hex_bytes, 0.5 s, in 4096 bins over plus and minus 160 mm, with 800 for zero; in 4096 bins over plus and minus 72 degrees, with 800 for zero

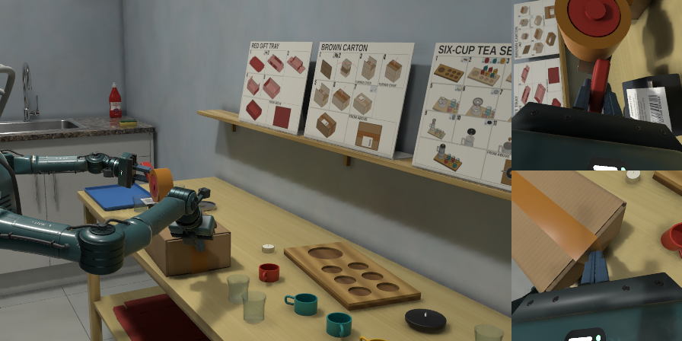R -141 534 1498, 15 77 62, 97 -1 -23, 0. L -337 445 1940, 97 19 -14, -14 95 27, 22. Base. Camera 616, 0 21 98, 100 -1 0

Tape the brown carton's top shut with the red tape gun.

800800800800800800F3F8509308307EF7FC80CFF5800800800
